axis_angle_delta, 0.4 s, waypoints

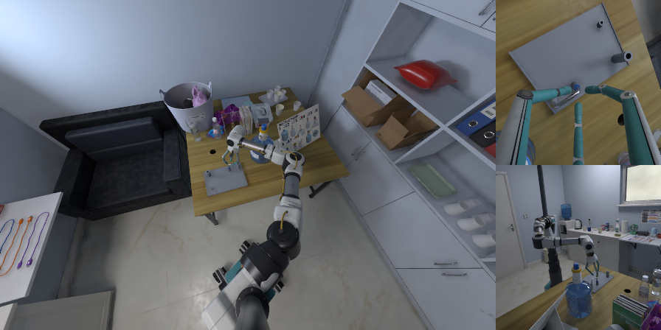R 626 -410 117, 11 24 -96, 99 5 12, 30, tips 0 -22 200, 18 11 199, -18 11 199. Base. Head -43 57. Camera 55 -58 1125, 39 -36 -85, -68 -73 0

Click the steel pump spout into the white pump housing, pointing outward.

position: 0.6 0.8 -3.5; rotation: -0.86 -0.50 0.03 0.7; gripper: 3.0; thumb: 0.0 0.0 0.0; index: 0.0 0.0 0.0; middle: 0.0 0.0 0.0
base: 0.0 0.0 0.0
